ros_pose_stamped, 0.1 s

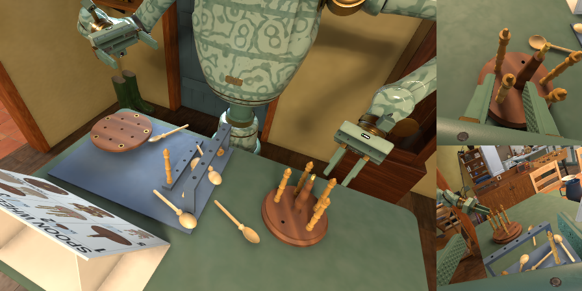R 360 -202 310, 34 94 -7, 92 -35 -15, 110. L 378 356 153, 68 -27 -68, -37 -93 0, 34. Camera 833 224 581, -68 -25 -69, -41 91 6
right_pose: {position: {x: 0.3597, y: -0.2016, z: 0.3098}, orientation: {x: -0.630, y: -0.371, z: -0.528, w: 0.432}}
right_gripper: {position: 0.1100}
left_pose: {position: {x: 0.3778, y: 0.3558, z: 0.1525}, orientation: {x: 0.899, y: -0.170, z: 0.395, w: 0.076}}
left_gripper: {position: 0.0340}

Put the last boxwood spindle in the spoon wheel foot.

right_pose: {position: {x: 0.3599, y: -0.2020, z: 0.3097}, orientation: {x: -0.630, y: -0.371, z: -0.528, w: 0.432}}
left_pose: {position: {x: 0.3797, y: 0.3492, z: 0.1972}, orientation: {x: 0.899, y: -0.179, z: 0.390, w: 0.088}}
